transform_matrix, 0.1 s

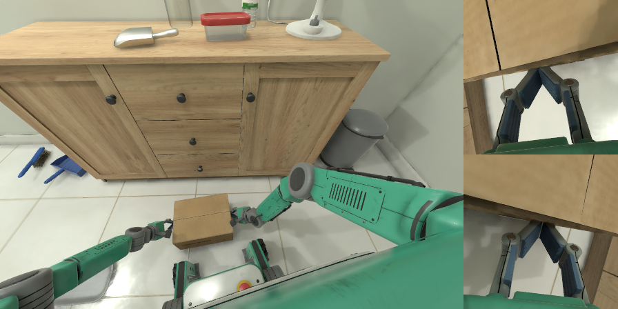R 419 -104 110, 45 44 -77, 88 -8 47, 2. L 447 208 110, 38 -51 -77, -88 8 -48, 0. Base. Camera 116 -19 1006, 61 -16 -78, -26 -97 0
right matrix: -0.147 0.879 0.454 0.419 0.893 -0.079 0.443 -0.104 0.425 0.470 -0.773 0.110; gripper: 0.002
left matrix: -0.302 -0.876 0.377 0.447 -0.857 0.076 -0.510 0.208 0.418 -0.477 -0.773 0.110; gripper: 0.000
base: 0.000 0.000 0.000

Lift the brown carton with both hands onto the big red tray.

right matrix: -0.154 0.878 0.452 0.420 0.887 -0.079 0.455 -0.094 0.436 0.471 -0.767 0.136; gripper: 0.004
left matrix: -0.311 -0.876 0.369 0.444 -0.845 0.078 -0.530 0.195 0.435 -0.476 -0.764 0.136; gripper: 0.001
